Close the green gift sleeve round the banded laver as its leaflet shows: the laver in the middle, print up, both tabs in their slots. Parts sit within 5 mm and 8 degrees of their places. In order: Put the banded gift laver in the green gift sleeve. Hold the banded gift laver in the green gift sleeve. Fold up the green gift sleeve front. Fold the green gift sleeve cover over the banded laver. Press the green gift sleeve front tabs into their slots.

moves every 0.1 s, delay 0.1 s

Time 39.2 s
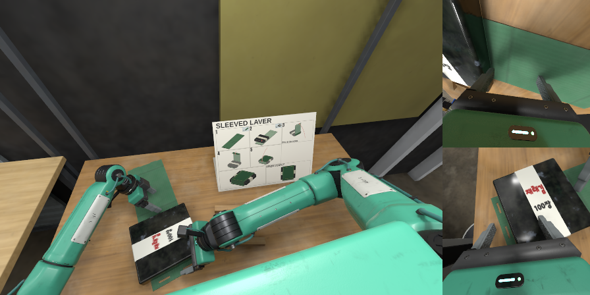C548 R462670292436576491478493597094e584617328 L429680343546589503456520587093e385642251

hold
L502500496
L504499493
L503501494
L502503496499500500505
L502502497
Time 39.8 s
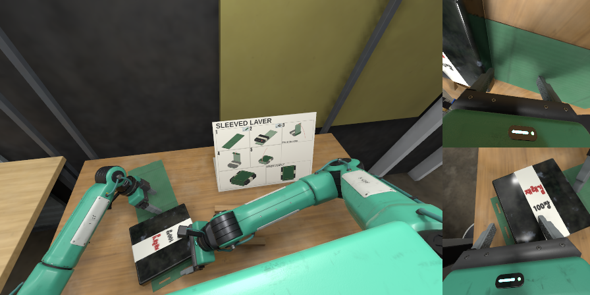C548 R462670292436576491478493597094e584617328 L430680342546589503456520587094e385642249

L502502496499500500510
L502502495
L502502495
hold
hold
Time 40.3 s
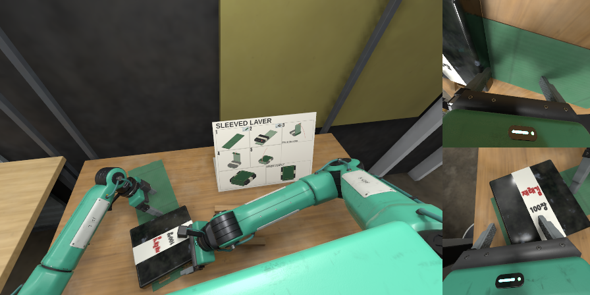C548 R462670292436576491478493597094e584617328 L430680340546589504456519588106e385642248

hold
hold
R501504499500501500500 L497496504498500501500
R502508499 L492492513498501503497
R502508499500501500500 L484494530498501507500
R502506499 L477500542498502512486
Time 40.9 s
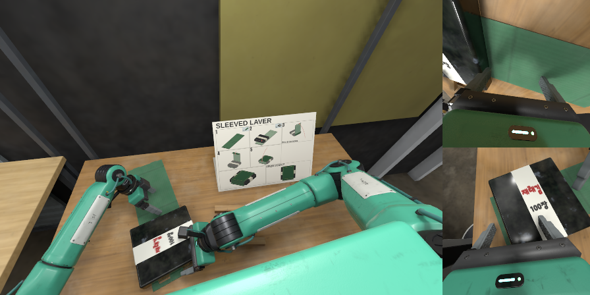C548 R462672292436576492479493597094e584618327 L429679343544590503456519588104e385641252

L474502548498502514500
L473503549498502515487
R501503499 L473502549499502515500
L472502549499502516473
L472502549499501516500
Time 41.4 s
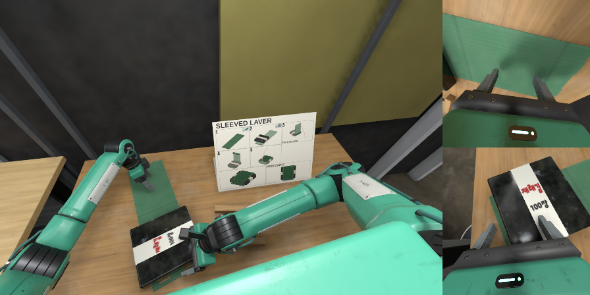C548 R462672292435576492479492597094e585619326 L417680365524597498455513588077e388629277

L474501546500501514500
L484499528500501509500
L494498509
hold
hold
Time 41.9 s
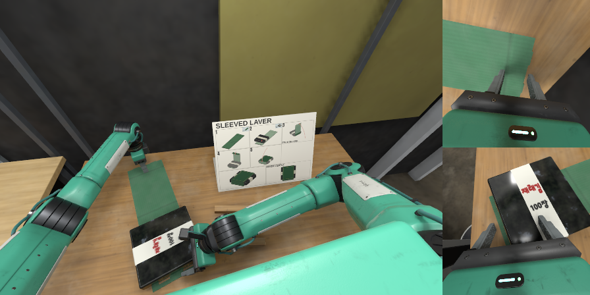C548 R462672292435576492479492597094e585619326 L405681385503600495455506589050e397615296

R501506499 L501505499501500501500
R501508499 L501510500
R501508499 L501510499
L500507500
L499505499
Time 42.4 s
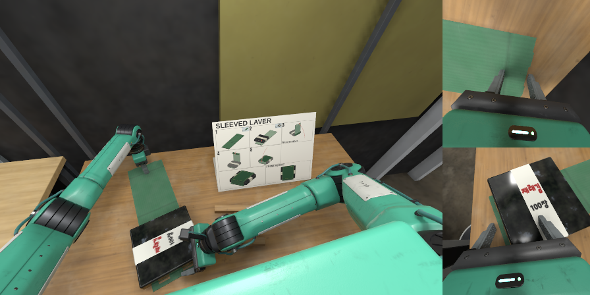C548 R462673292435575493479491597094e585620326 L405684386502600496455504589050e398616296

hold
hold
R501509499 L500503497
L501501495
L502501494
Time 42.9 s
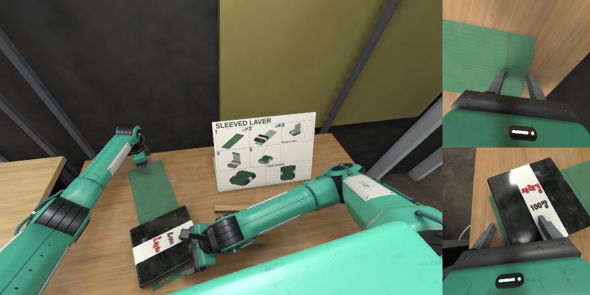C548 R462673293434575494479490597094e585620326 L405684386502600496455504589049e398615297

L502502494
R501509499 L501504495
L501506496500500500500
L501507496
L501507496500500500494
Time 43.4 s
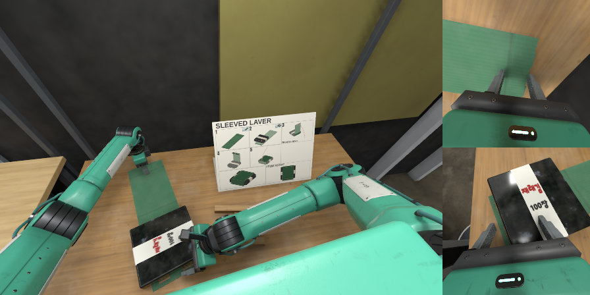C548 R462673293434575494479489597094e585620325 L406684385502600497455503589050e396617295

hold
L501508496502500501500
L501507496506500503500
L501505496509500505500e493517481
L501504495512500507500e490518477
